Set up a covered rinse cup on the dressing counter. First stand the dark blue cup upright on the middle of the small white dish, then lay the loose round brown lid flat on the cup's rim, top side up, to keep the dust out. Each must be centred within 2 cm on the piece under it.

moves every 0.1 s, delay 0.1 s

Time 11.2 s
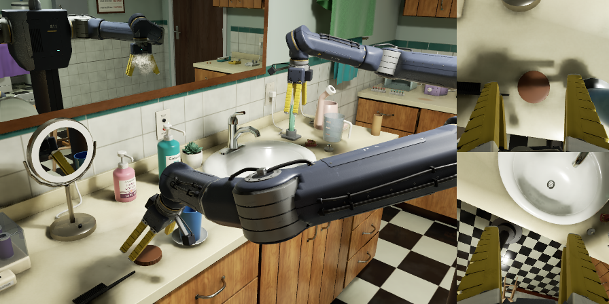C522 R561597601500600500538500593110e645558612 L446655478455585528553500585110e515578391

L497511502
hold
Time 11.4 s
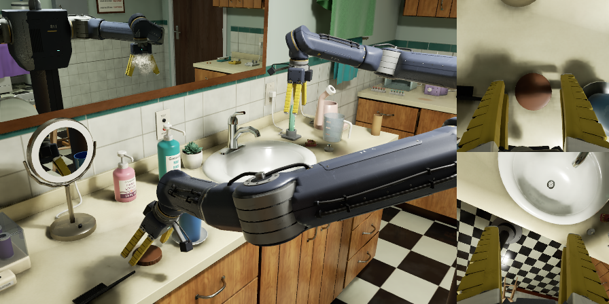C522 R561597601500600500538500593110e645558612 L445659479455585528553500585089e516581394

hold
L500500499500500500462
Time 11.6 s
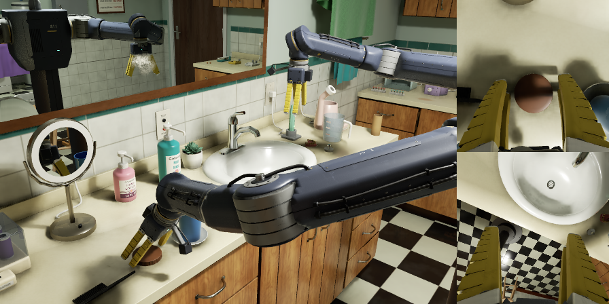C522 R561598601500600500538500593110e645558612 L444660479455585528552500585089e516581395

hold
hold
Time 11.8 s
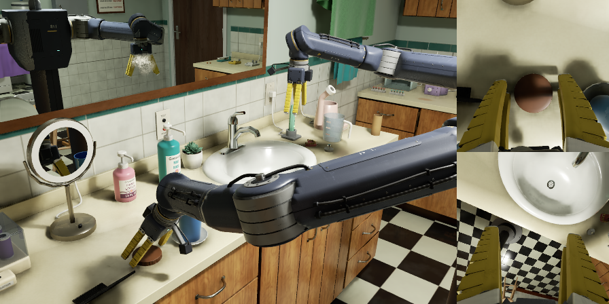C522 R561597601500600500538500593110e645558612 L445660479455585528553500585089e516581394

hold
hold
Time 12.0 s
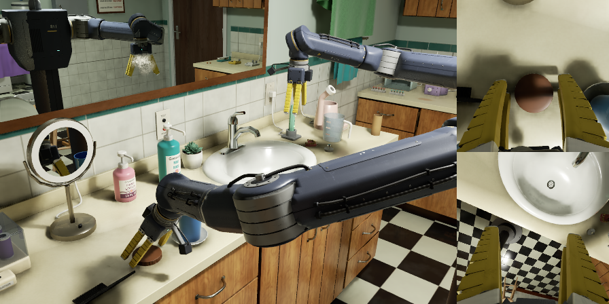C522 R561597601500600500538500593110e645558612 L444660479455585528553500585089e516581394

hold
hold
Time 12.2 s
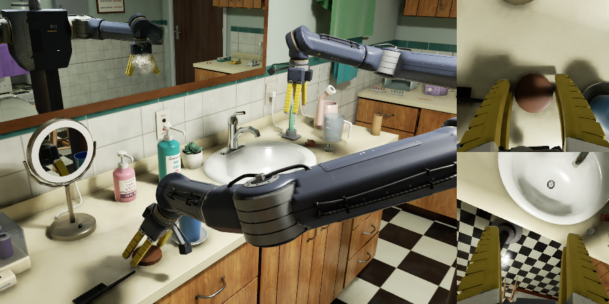C522 R561598601500600500538500593110e645558612 L444660479455585528553500585075e516581394

hold
hold
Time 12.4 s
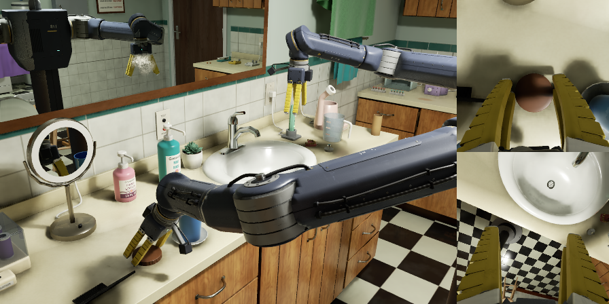C522 R561597601500600500538500593110e645558612 L445660479455585528552500585072e516581394

hold
L500491501
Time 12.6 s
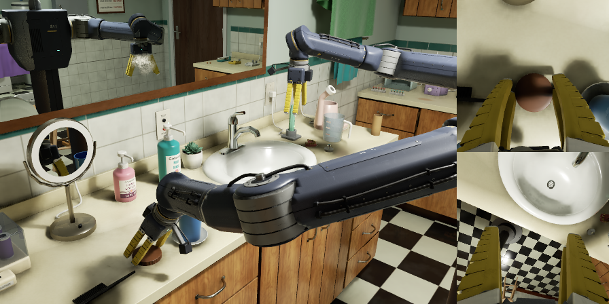C522 R561597601500600500538500593110e645558612 L445660479455585528552500585071e516581394

L501478501501501501500
L502461503501502502500
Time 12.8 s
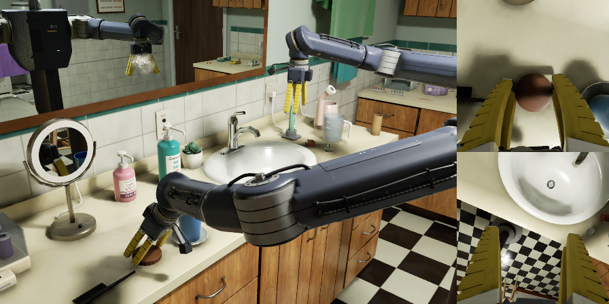C522 R561598601500600500538500593110e645558612 L445659479455585528552500585071e516580394

L505452504501503502500
L510446508502503502500e498477485
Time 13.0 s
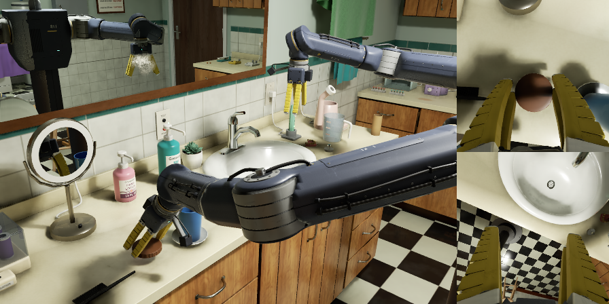C522 R561597601500600500538500593110e645558612 L445652479454584529554500584071e515577392

L516447511503504503500
L523451517503504503500
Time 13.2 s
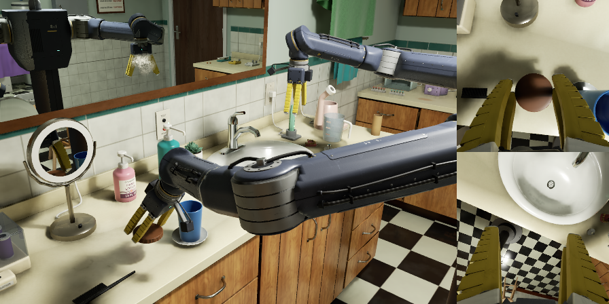C522 R561598601500600500538500593110e645558612 L447641481453583531555500583071e514572388

L529458523503504503500
L537471529502504503500
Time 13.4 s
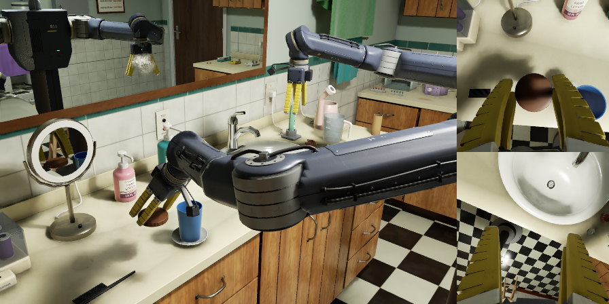C522 R561597601500600500538500593110e645558612 L451630484452581534558500582071e514567386

L542486531502504504500
L540501529502504503500
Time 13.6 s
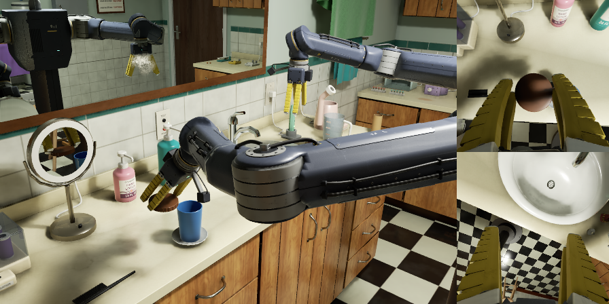C522 R561598601500600500538500593110e645558612 L459623489451579537560500580071e514565386

L533513524502503502500
L521519516502502502500
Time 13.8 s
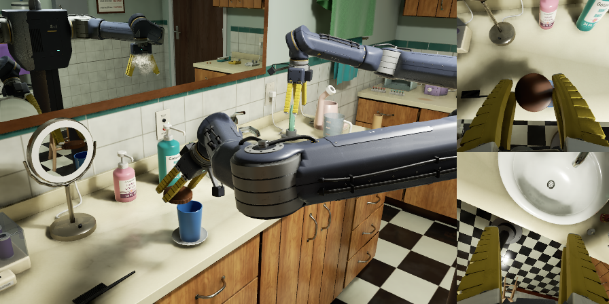C522 R561598601500600500538500593110e645558612 L467623495450577539562500578071e513565388

L512519510
L505512503501501500500
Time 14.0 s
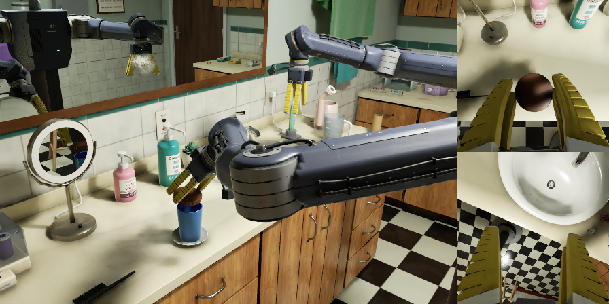C522 R561598601500600500538500593110e645558612 L472627499449576541563500578071e513568391

L502504501
hold
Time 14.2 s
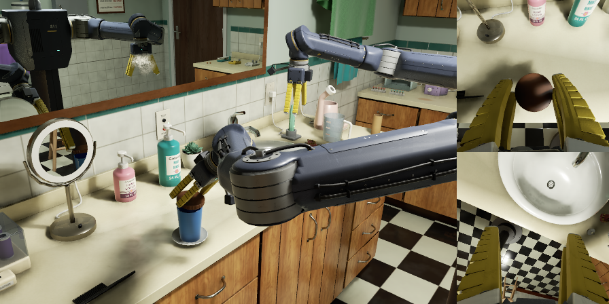C522 R561598601500600500538500593110e645558612 L473630500449576541563500577071e514570391

hold
hold
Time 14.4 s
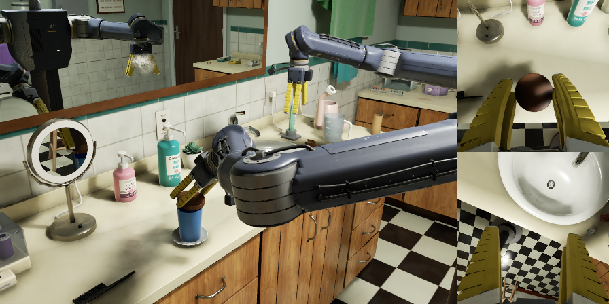C522 R561598601500600500538500593110e645558612 L474630500450576542564500577071e514570391

L500503500
L499505499
L499506499
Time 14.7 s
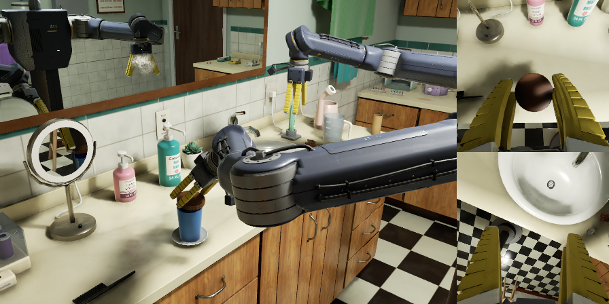C522 R561597601500600500538500593110e645558612 L474630500450576542564500577071e514570391

L499506499
L500506501
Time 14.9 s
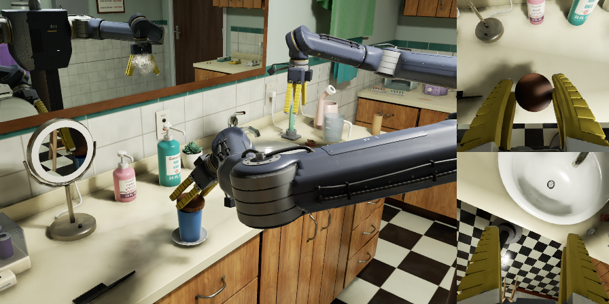C522 R561598601500600500538500593110e645558612 L473631500450576542564500577071e514571391

L499504502
L497502503
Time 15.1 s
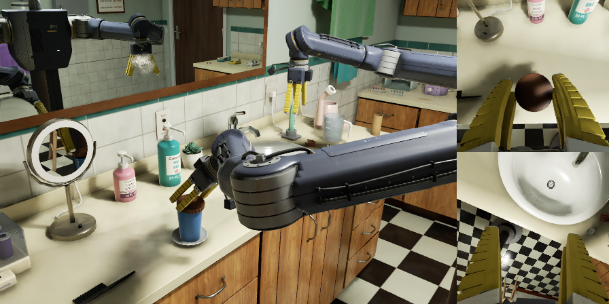C522 R561598601500600500538500593110e645558612 L473633500450576542564500577071e514572391

L495501503
L496502503498500498500
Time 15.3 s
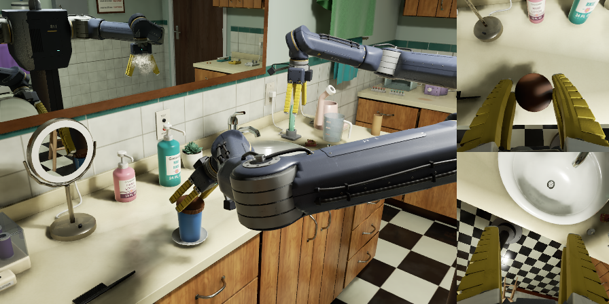C522 R561598601500600500538500593110e645558612 L473633500450576542564500577071e514572392

L497503502495500495500
L498505502494500493500
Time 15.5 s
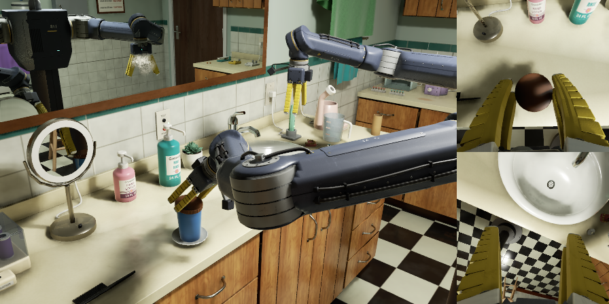C522 R561598601500600500538500593110e645558612 L472634501451577541564500577071e514572393

L499506501494500493500
L500506500495500494500
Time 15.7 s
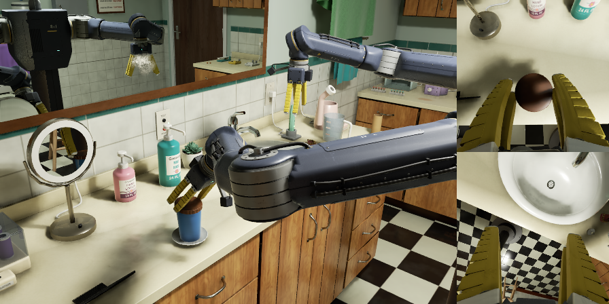C522 R561598601500600500538500593110e645558612 L471634502454580538564500577071e513570396

L500504500497500496500
hold
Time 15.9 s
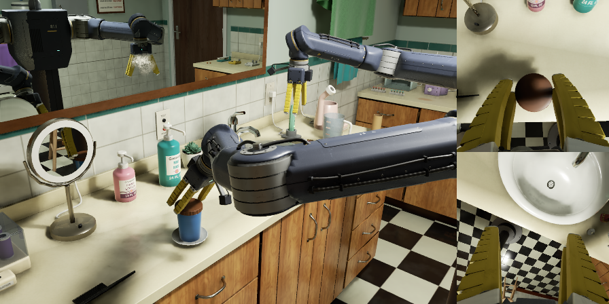C522 R561598601500600500538500593110e645558612 L471636502458584535564500577071e513569398

hold
L500501500500500500518
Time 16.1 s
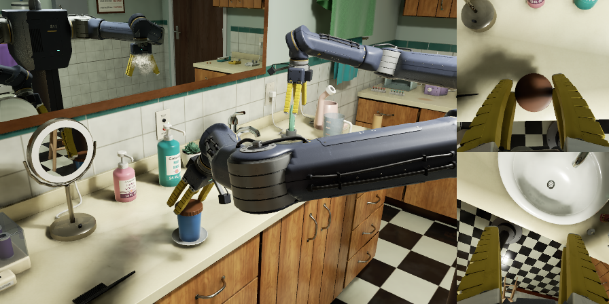C522 R561597601500600500538500593110e645558612 L471636502459585534564500577071e513569399

hold
hold
hold
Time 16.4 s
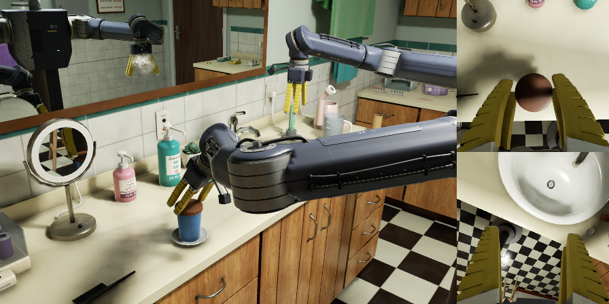C522 R561597601500600500538500593110e645558612 L471636502459585534564500577071e513569399

hold
hold
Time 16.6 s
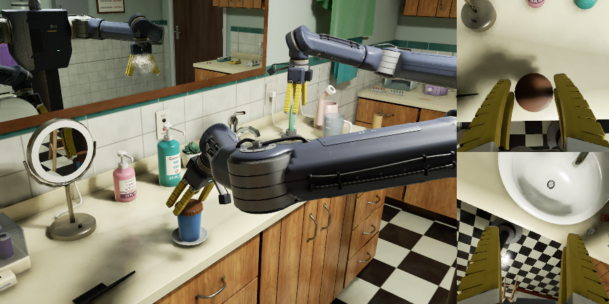C522 R561598601500600500538500593110e645558612 L471637502459585534564500577082e513569399

L500499500500500500521
L501489499
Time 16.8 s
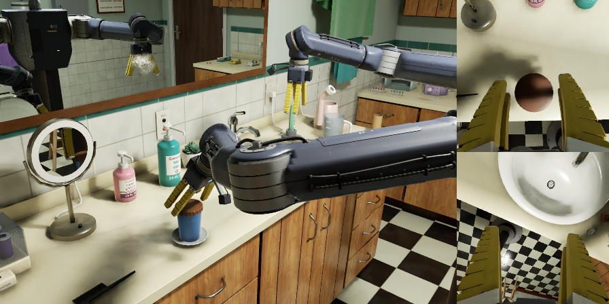C522 R561598601500600500538500593110e645558612 L471637502459585534564500577090e513569399

L503476498
L509462494
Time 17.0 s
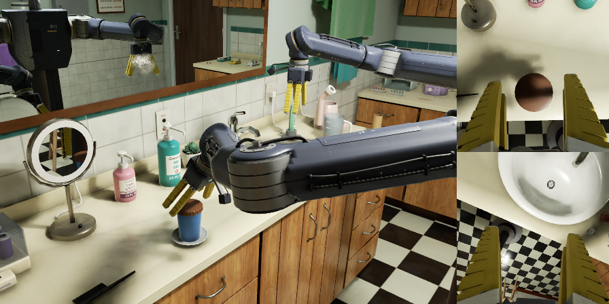C522 R561598601500600500538500593110e645558612 L472635502459585534564500577109e513568398

L517455490
L522457486
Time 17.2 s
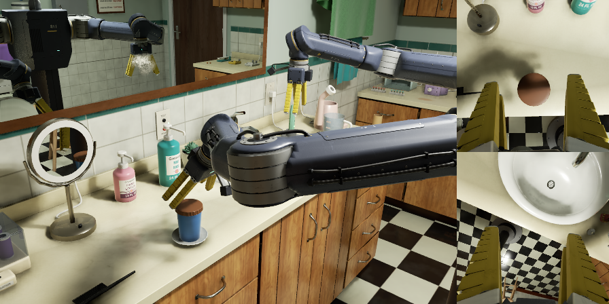C522 R561598601500600500538500593110e645558612 L473628501459585534564500577110e512564397

L525464485
L521473487
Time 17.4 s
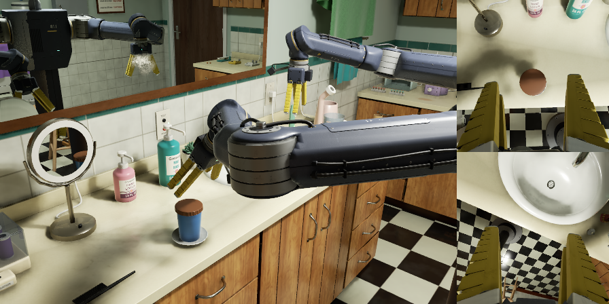C522 R561597601500600500538500593110e645558612 L478618498459584534564500577110e512558393

L514478491
L507487496
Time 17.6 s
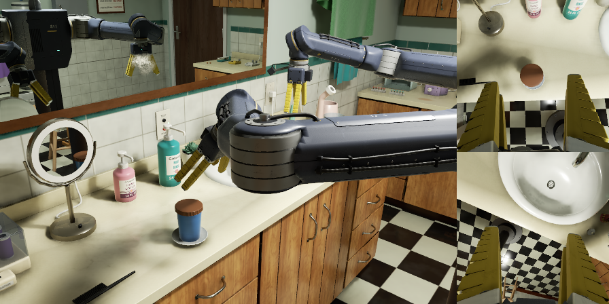C522 R561597601500600500538500593110e645558612 L482612495459584534564500577110e513554389

hold
L501500499
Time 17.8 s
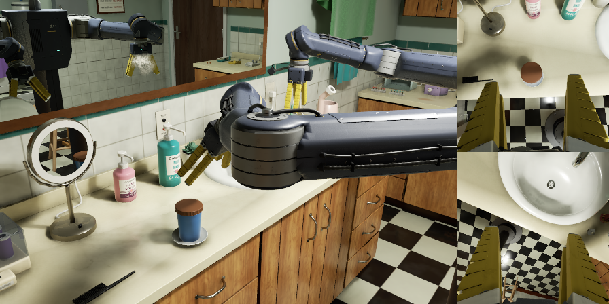C522 R561598601500600500538500593110e645558612 L484609494459585534564500577110e513552388

hold
hold
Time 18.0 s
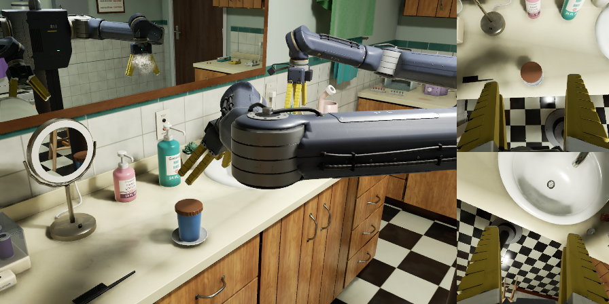C522 R561598601500600500538500593110e645558612 L484609494459585534564500577110e513552388

hold
hold
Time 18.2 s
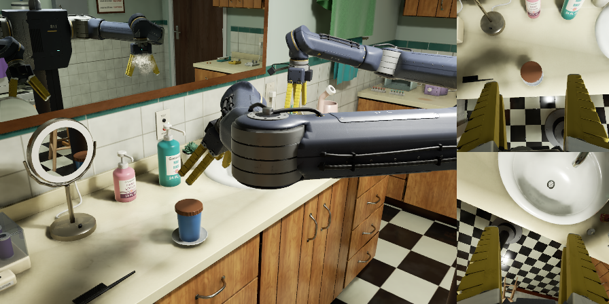C522 R561597601500600500538500593110e645558612 L484609494459585534564500577110e513552388

hold
hold
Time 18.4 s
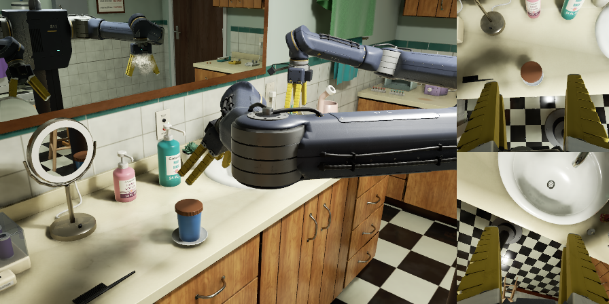C522 R561598601500600500538500593110e645558612 L484609494459585534564500577110e513552388

hold
hold
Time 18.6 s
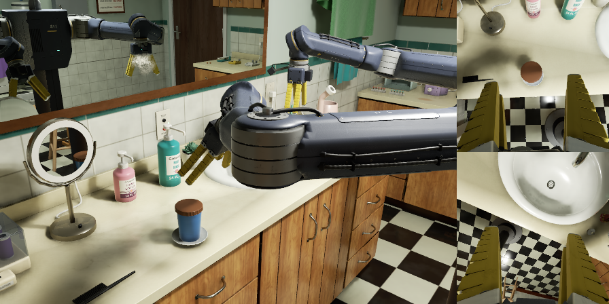C522 R561597601500600500538500593110e645558612 L484609494459585534564500577110e513552388

hold
hold
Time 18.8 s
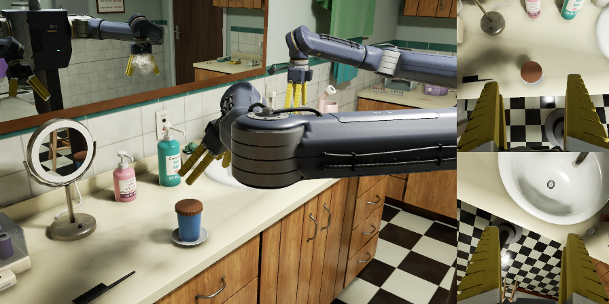C522 R561597601500600500538500593110e645558612 L484609494459585534564500577110e513552388

done
